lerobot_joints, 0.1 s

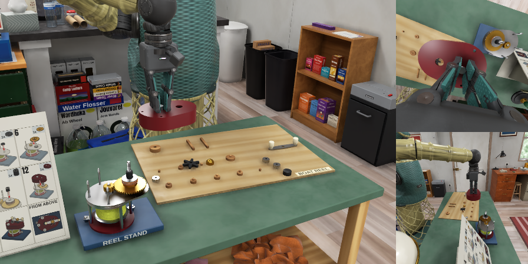R joints 119 21 65 85 -61 -80 33, 811 -11 272, 0 0 -100, 37 -93 0, 14. Torso joints 552. Camera 1755 49 631, -91 3 -42, 3 100 2
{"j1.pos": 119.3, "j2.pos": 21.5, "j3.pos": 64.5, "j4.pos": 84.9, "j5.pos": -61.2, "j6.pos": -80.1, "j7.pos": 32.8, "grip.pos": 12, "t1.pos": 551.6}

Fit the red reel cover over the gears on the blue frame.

{"j1.pos": 118.2, "j2.pos": 21.7, "j3.pos": 64.1, "j4.pos": 78.6, "j5.pos": -61.2, "j6.pos": -82.1, "j7.pos": 26.6, "grip.pos": 0, "t1.pos": 551.3}
